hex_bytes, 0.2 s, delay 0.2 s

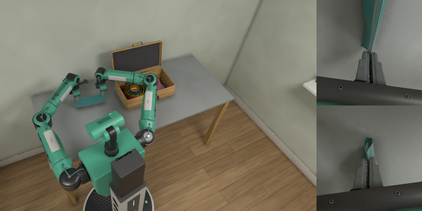R -295 1383 1309, -1 100 0, 42 0 -91, 3. L -472 1382 1232, 0 100 1, 42 1 -91, 3. Base. Camera 2293, 8 75 66, 99 -11 0

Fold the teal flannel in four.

80889C8A1800800800F6C7FC8A58A4800800800F5C800800800
